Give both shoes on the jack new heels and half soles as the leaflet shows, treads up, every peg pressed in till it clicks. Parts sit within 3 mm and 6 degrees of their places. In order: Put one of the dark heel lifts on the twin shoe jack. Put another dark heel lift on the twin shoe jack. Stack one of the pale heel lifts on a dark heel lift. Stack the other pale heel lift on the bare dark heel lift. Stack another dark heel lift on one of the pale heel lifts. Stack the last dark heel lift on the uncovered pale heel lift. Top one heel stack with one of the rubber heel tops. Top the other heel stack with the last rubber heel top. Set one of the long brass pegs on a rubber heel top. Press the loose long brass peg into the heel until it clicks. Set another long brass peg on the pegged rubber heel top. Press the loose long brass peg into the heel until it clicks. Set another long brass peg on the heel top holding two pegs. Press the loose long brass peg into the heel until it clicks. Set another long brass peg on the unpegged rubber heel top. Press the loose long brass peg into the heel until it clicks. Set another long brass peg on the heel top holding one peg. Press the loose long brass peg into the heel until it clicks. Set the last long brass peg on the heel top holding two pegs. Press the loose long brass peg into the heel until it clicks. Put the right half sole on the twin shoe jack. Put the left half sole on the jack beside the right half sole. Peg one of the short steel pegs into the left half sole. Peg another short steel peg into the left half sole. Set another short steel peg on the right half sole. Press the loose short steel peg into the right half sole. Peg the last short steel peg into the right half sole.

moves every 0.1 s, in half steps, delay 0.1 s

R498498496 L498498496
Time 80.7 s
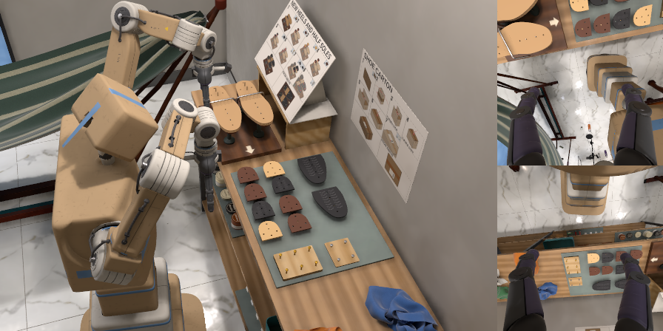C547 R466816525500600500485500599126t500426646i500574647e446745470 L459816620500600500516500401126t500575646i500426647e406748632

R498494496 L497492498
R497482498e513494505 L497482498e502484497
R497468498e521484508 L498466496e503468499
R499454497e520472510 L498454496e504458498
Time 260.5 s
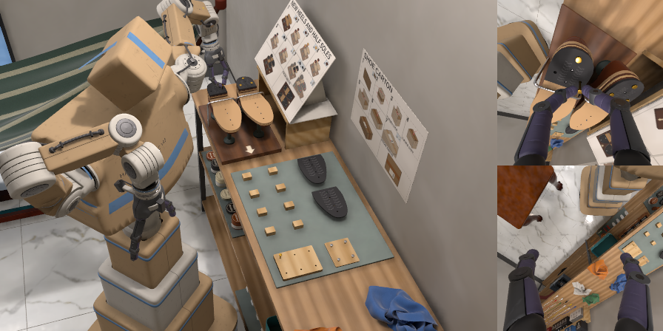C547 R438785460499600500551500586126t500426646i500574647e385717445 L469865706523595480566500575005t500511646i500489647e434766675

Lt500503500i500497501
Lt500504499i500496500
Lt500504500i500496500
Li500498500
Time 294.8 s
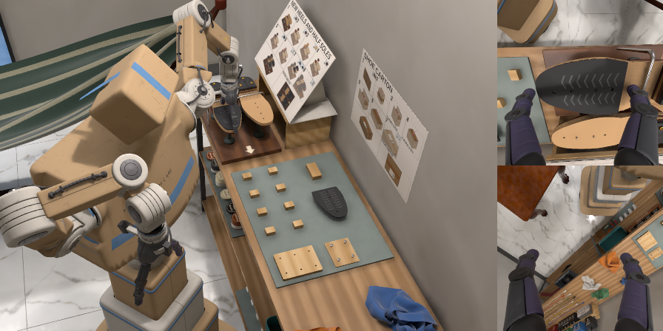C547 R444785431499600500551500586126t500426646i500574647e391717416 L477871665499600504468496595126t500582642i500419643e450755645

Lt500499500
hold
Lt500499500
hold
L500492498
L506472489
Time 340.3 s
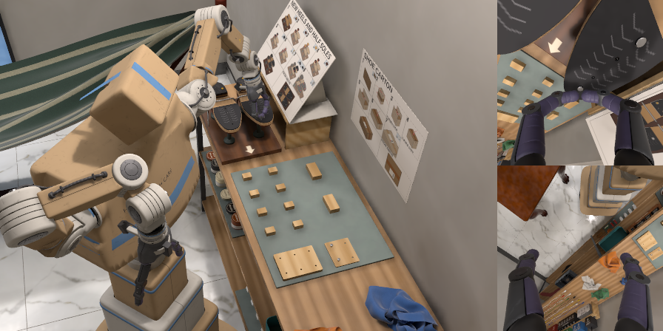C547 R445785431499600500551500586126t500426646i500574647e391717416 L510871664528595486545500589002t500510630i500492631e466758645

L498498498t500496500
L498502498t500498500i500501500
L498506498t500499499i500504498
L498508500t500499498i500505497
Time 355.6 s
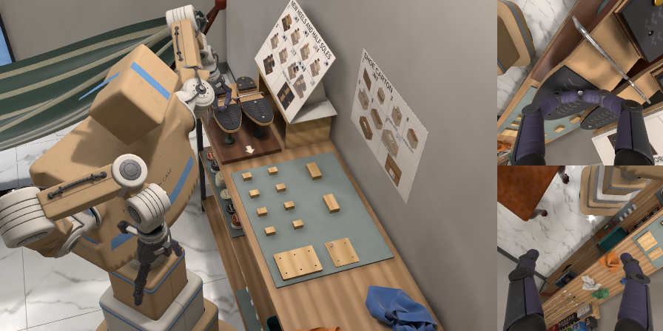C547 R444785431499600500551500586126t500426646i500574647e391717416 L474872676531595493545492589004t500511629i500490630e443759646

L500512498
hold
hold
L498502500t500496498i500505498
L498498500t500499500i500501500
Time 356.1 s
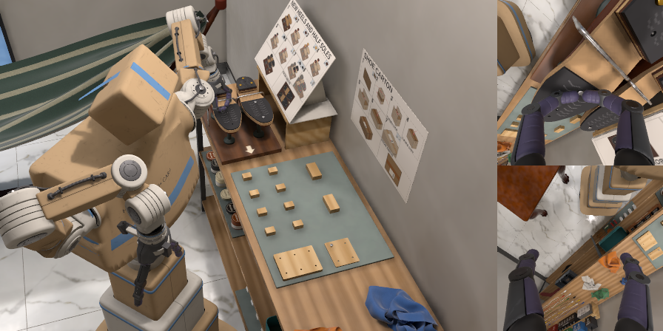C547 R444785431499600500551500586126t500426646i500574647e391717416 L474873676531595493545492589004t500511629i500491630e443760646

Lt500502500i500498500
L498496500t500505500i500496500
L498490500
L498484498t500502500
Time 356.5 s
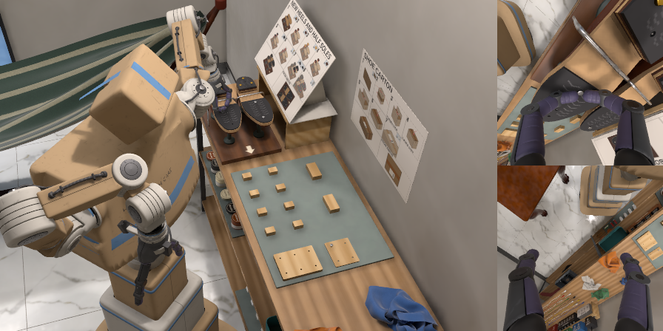C547 R444785432499600500551500586126t500426646i500574647e391717416 L474873677531595493545492589008t500513629i500489630e443760646

L498486498i500497500
hold
hold
hold
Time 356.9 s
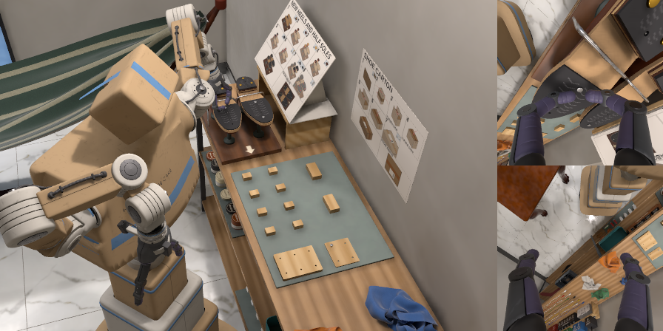C547 R444785431499600500551500586126t500426646i500574647e391717416 L474871677531595493545492589014t500515629i500485630e443758645

Lt500495501i500504501
hold
Lt500495500i500505500
Lt500496500i500505500
Lt500497500i500505500
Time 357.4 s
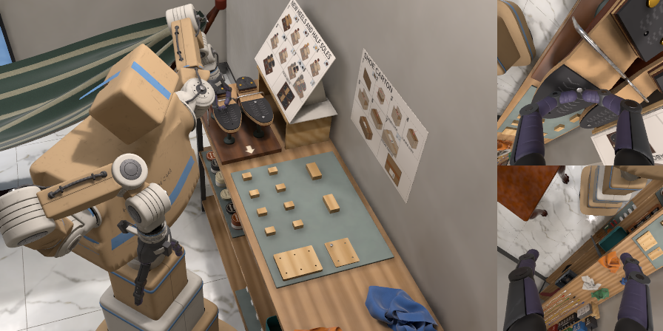C547 R444785432499600500551500586126t500426646i500574647e391717416 L474871677531595493545492589005t500511630i500489631e443758645

Lt500497500i500505500
Lt500496500i500505500
L500500498t500499499i500503498
L498504498t500498498i500504497
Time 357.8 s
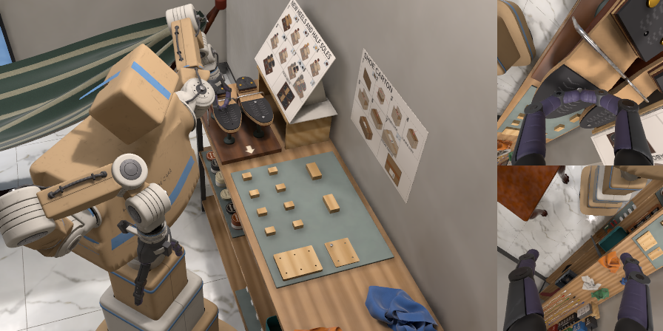C547 R444785432499600500551500586126t500426646i500574647e391717416 L474871677531595493545492589000t500507631i500493631e443758645

L498506498t500498498i500505497
L498506498i500504498
L498508498t500496498i500507497
L500510498t500493497i500510495
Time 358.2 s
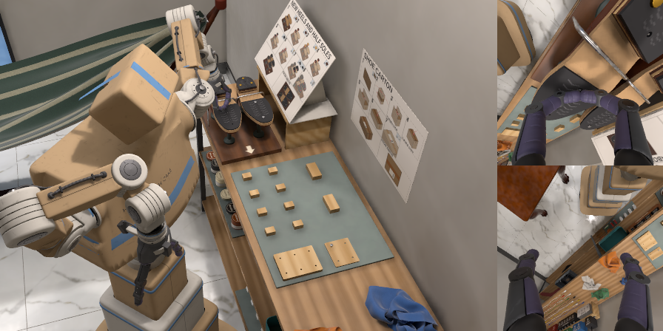C547 R444785431499600500551500586126t500426646i500574647e391717416 L474872677531595493545492589000t500507629i500494630e443759645

Li500510495
hold
hold
L501482496t500495498i500508496
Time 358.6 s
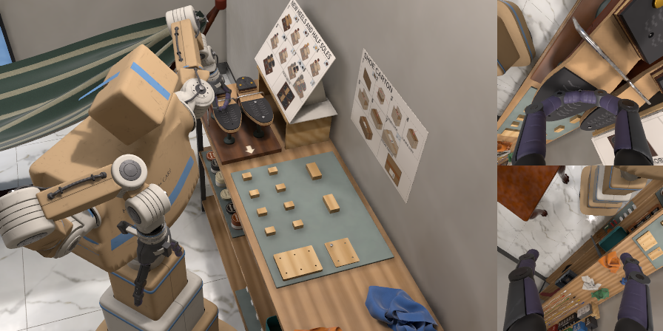C547 R444785431499600500551500586126t500426646i500574647e391717416 L474872677531595493545492589000t500506629i500494629e443760646

L508458489t500501500i500501499
L533458463t500509501i500492500
L556476431t500511500i500489500
L568490415498500500500
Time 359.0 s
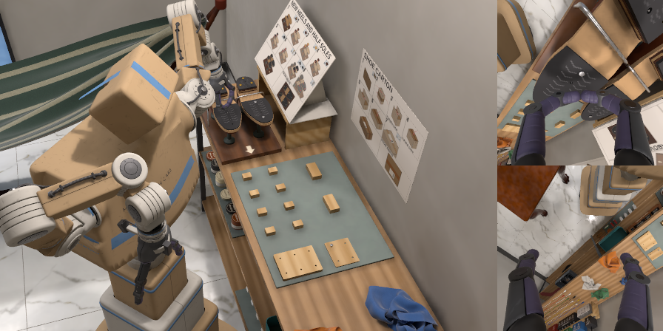C547 R444785432499600500551501586126t500426646i500574647e391717416 L479867672531595493545492589004t500511630i500491630e444753644

L572496414
L572498412t500501500
L570500413498500500500
L568504413496500501500
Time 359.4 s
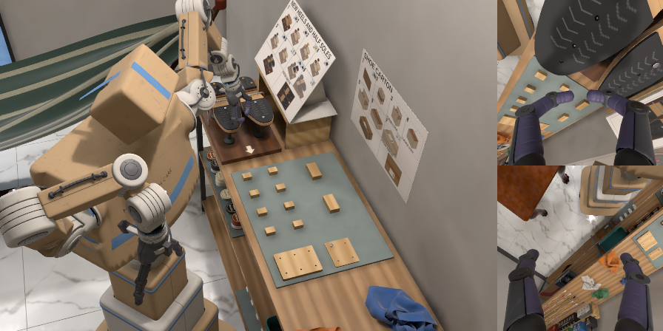C547 R445785432499600500551500586126t500426646i500574647e391717416 L494866653530595493545493589017t500518630i500484630e452748643

L565510409
L563516406
L559520408498500500500e548534509
L557524408
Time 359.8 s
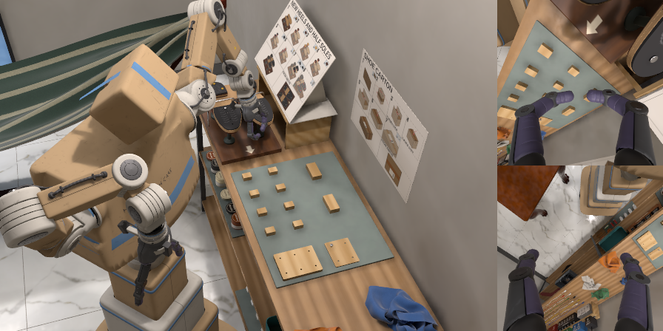C547 R445785431499600500551500586126t500426646i500574647e391717416 L508869634530595491545494589018t500517630i500483630e461750643

L553526409498500500500
L553528407
L551526409498500500500
L553528409
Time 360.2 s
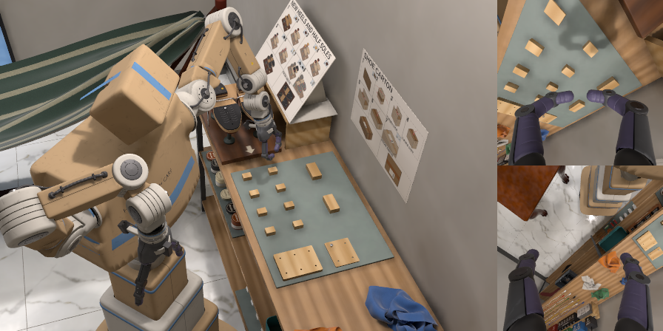C547 R445785431499600500551500586126t500426646i500574647e391717416 L520876615529595490545496589018t500517630i500483630e474760644

L551528409
L551526409498500500500
L553526409
L551526409
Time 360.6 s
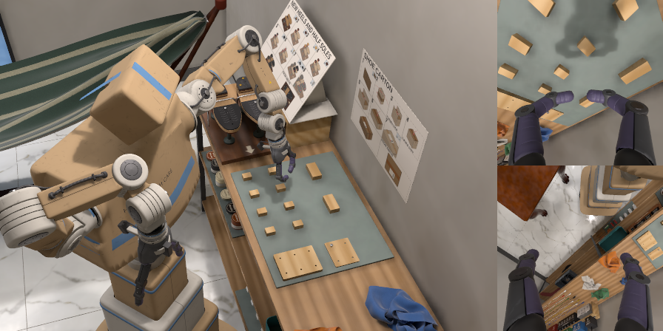C547 R445785431499600500551500586126t500426646i500574647e391717416 L532882596529595488545497589018t500517630i500483630e490774640

L551528411500500500500
L551528409
L551528409498500500500
L551526411e557550425
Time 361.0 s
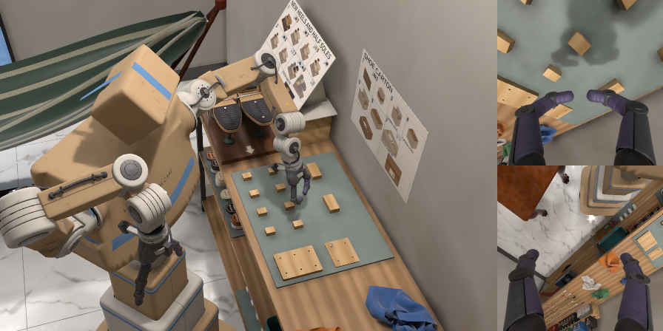C547 R445785431499600500551500586126t500426646i500574647e391717416 L543889577528595488545498589018t500517630i500483630e504790630

L551526409
L553526409500500500500
L551526409
L551526411498500500500
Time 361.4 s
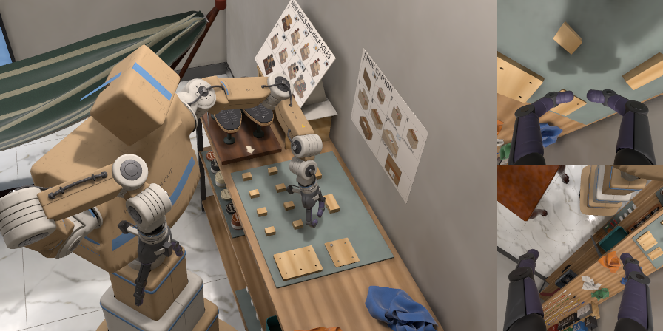C547 R445785431499600500551500586126t500426646i500574647e390717416 L555895557527595487545499589018t500517630i500483630e515800613

L548524416
L535516438
L518506469
L504500489
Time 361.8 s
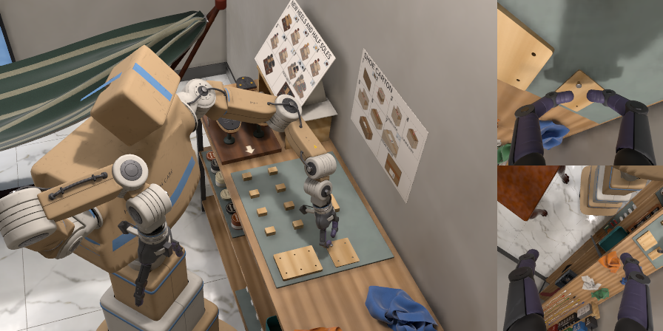C547 R445785431499600500551500586126t500426646i500574647e390717416 L564900542527595486545500589018t500517630i500483630e520806595

hold
hold
hold
hold
hold
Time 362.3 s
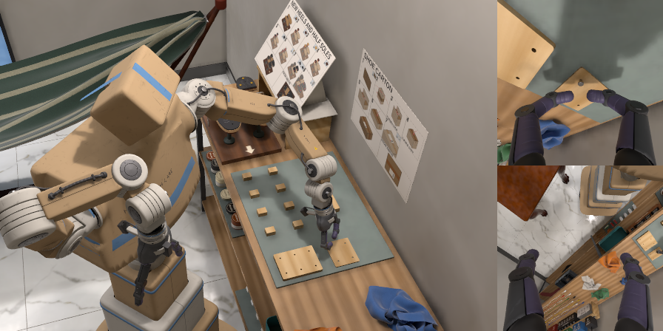C547 R445785431499600500551500586126t500426646i500574647e390717416 L564901541527595486545500589018t500517630i500483630e520807593

hold
L496498503
hold
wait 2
L498506498
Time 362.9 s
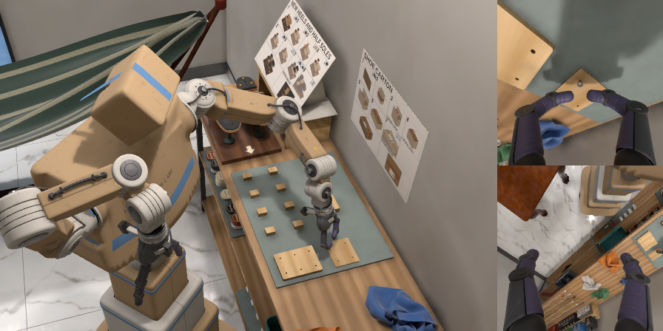C547 R445785431499600500551500586126t500426646i500574647e390717416 L564901542527595486545500589018t500517630i500483630e520807593

L500516498500500498500
L500518498
L498514500
L496508501
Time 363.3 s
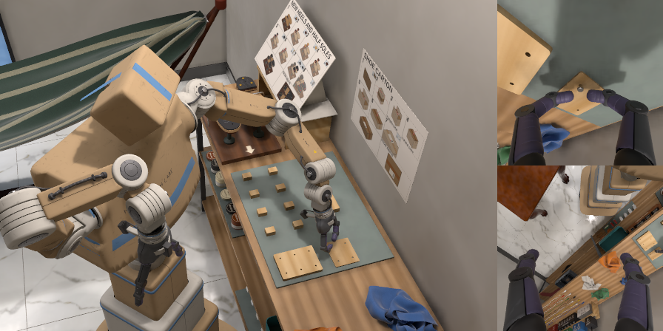C547 R445785431499600500551500586126t500426646i500574647e390717416 L565904541528595486545500589018t500517630i500483630e520809592

hold
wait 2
Lt500494500i500504500
L498498500
Li500504500
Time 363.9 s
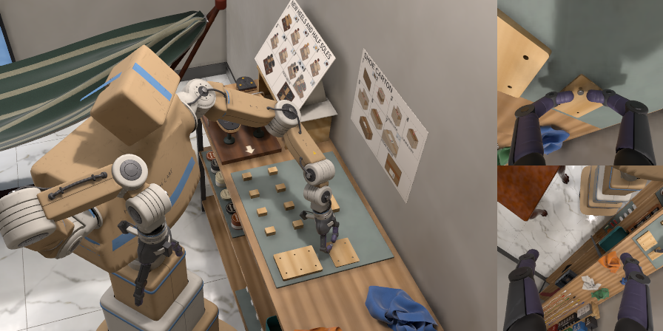C547 R445785431499600500551500586126t500426646i500574647e390717416 L564905542528595486545500589016t500516630i500484630e520809592

Lt500497500i500505500
Lt500497500
Lt500497500i500505500
Lt500501499i500501499
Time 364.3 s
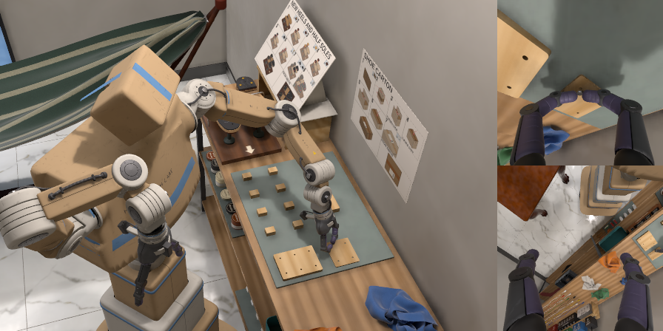C547 R445785431499600500551500586126t500426646i500574647e390717416 L564906542528595486545500589005t500511630i500489630e520810592

Lt500500498i500504497
Lt500499498
Lt500498499
L498496498i500502500
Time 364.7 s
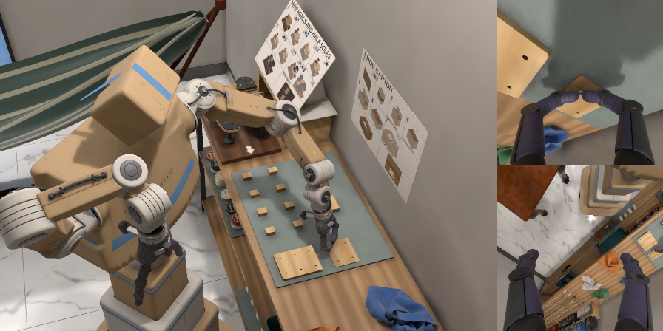C547 R445785431499600500551500586126t500426646i500574647e390717416 L565905542528595486545500589005t500511629i500490630e520810592

L498494498t500498500
L498490500
L498486500
L493474509
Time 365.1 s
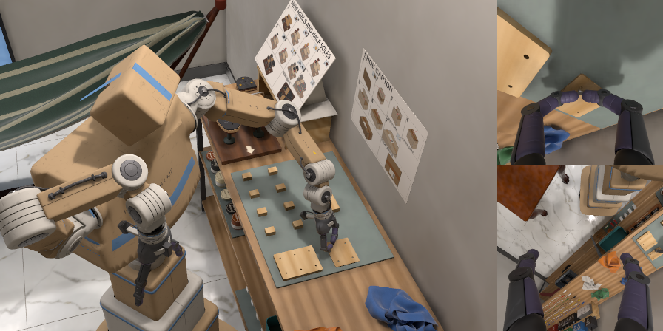C547 R445785431499600500551500586126t500426646i500574647e390717416 L565905541528595486545500589004t500511630i500490630e520809592

L483458523
L470452545
L454456572
L444464587
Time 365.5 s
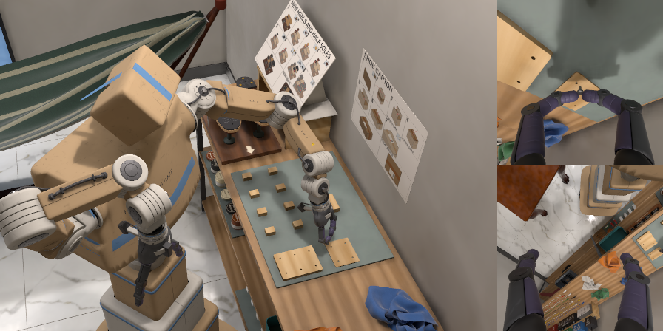C547 R445785431499600500551500586126t500426646i500574647e390717416 L562898546529595486545500589004t500511630i500490631e519805600

L443468590
L443468590t500498499i500504498
L441466594
L443468590
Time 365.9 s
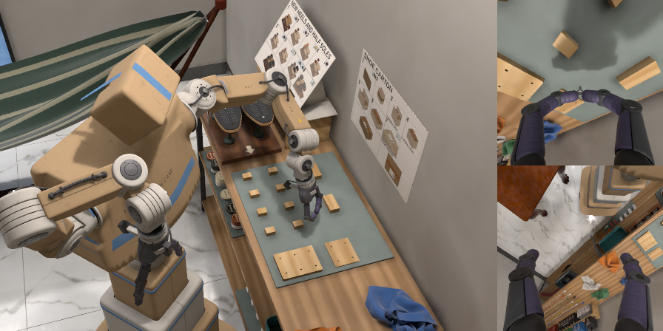C547 R445785431499600500551500586126t500426646i500574647e390717416 L550891565529595486545499589004t500511630i500490630e511797619

L443468590
L443466590
L443466592
L443466590
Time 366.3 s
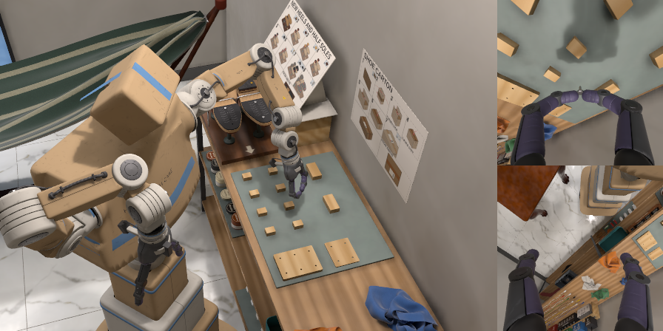C547 R445785431499600500551500586126t500426646i500574647e391717416 L539885584528595486545499589004t500511630i500490630e499784634

L441466592e429430537
L443466590i500503499e426434530
L444466587e426436521
L443466590
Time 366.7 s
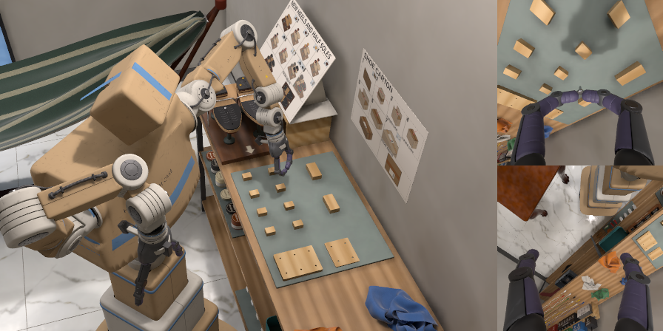C547 R445785431499600500551500586126t500426646i500574647e391717416 L527878604528595486545500589004t500511630i500490630e484769643

L443468590i500503498
L441466592
L443466590
L441468590
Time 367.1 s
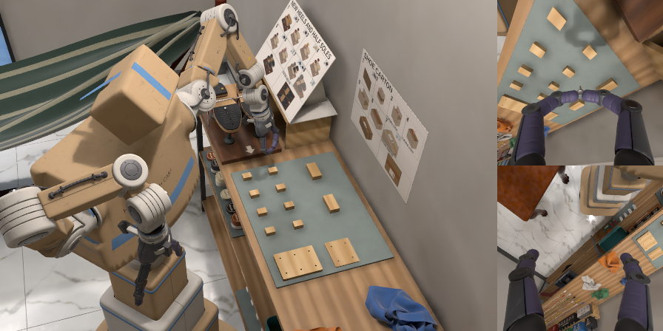C547 R445785431499600500551500586126t500426646i500574647e391717416 L515871623528595486545500589004t500511630i500490631e469756644

L434472587e442466493
L427476578e445476494
L417482569e448482494
L408490562e450490493
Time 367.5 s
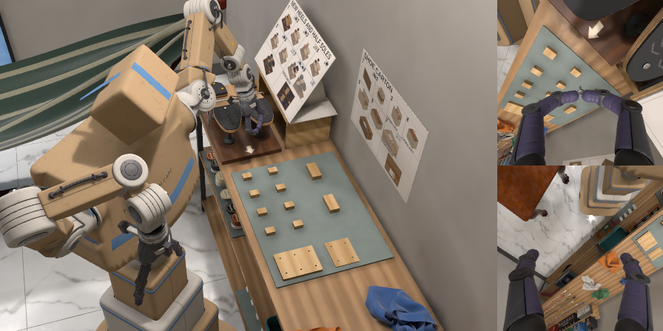C547 R445785431499600500551500586126t500426646i500574647e391717416 L502866641528595486545500589004t500511630i500491630e457748643

L405500555e453500497
L425508542500500502500e466510501
L457516525e485516506
L487514508e499514506
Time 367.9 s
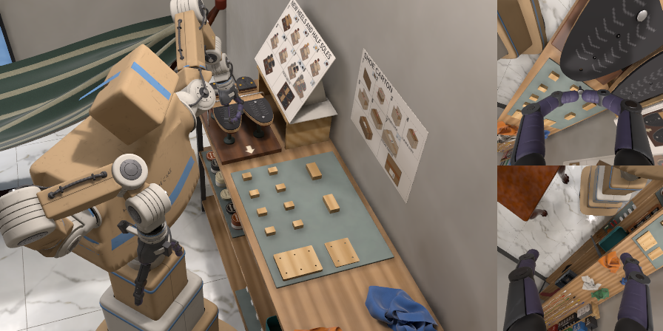C547 R444785431499600500551500586126t500426646i500574647e391717416 L484866653528595486545500589003t500510630i500491630e447748642

L498506502e503506504
Le500500500
hold
hold
